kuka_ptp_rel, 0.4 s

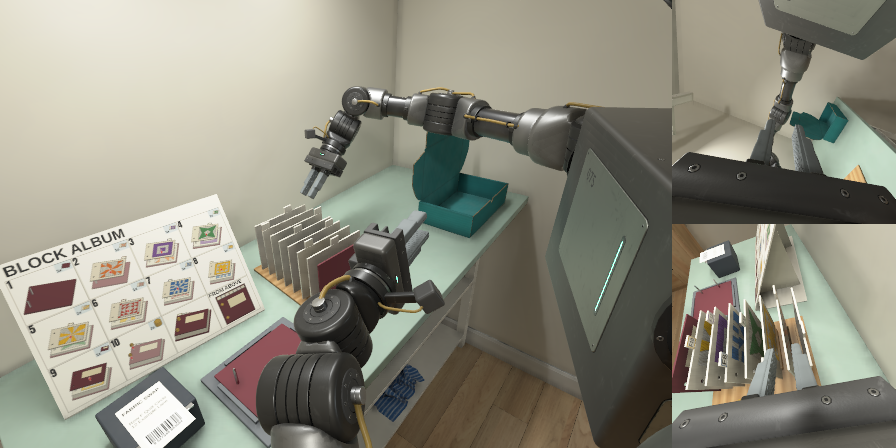R joints 85 48 -75 55 -71 28 -140, 680 -384 200, 33 63 -70, 88 -47 0, 22. L joints 43 29 -40 128 -38 23 -10, 344 -14 344, -32 -93 16, -15 -12 -98, 24. Torso joints 766. Base. Camera 299 459 620, 30 -82 -50, -95 -32 -5

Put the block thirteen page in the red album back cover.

R: PTP_REL {A1 -0.50, A2 -0.42, A3 -0.23, A4 -0.20, A5 0.75, A6 -0.10, A7 0.10}
L: PTP_REL {A1 -4.86, A2 -2.23, A3 1.72, A4 -3.26, A5 4.11, A6 0.78, A7 11.04}
